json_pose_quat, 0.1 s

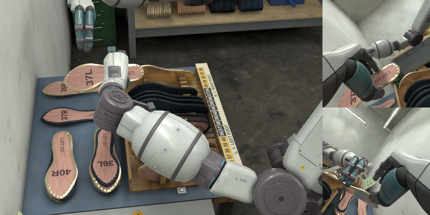R 785 -103 237, 3 70 -71, 0 71 70, 36, tips 21 30 154, 30 86 155, 6 86 155. L 698 -42 172, 0 -73 -68, 2 68 -73, 48, tips 22 -22 153, 29 -91 154, 6 -91 154. Base. Camera 712 1062 993, -10 -75 -66, -99 12 1
{"right": {"position": [0.785, -0.103, 0.237], "rotation": [0.014, 0.005, 0.926, 0.378], "gripper": 0.036, "thumb": [0.021, 0.030, 0.154], "index": [0.030, 0.086, 0.155], "middle": [0.006, 0.086, 0.155]}, "left": {"position": [0.698, -0.042, 0.172], "rotation": [0.003, 0.009, 0.917, -0.400], "gripper": 0.048, "thumb": [0.022, -0.022, 0.153], "index": [0.029, -0.091, 0.154], "middle": [0.006, -0.091, 0.154]}, "base": [0.000, 0.000, 0.000]}

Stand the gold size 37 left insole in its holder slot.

{"right": {"position": [0.783, -0.105, 0.238], "rotation": [0.017, 0.005, 0.926, 0.378], "gripper": 0.037, "thumb": [0.021, 0.029, 0.154]}, "left": {"position": [0.696, -0.042, 0.173], "rotation": [0.002, 0.009, 0.917, -0.399], "gripper": 0.034, "thumb": [0.023, -0.044, 0.149], "index": [0.029, -0.076, 0.152], "middle": [0.006, -0.083, 0.152]}}
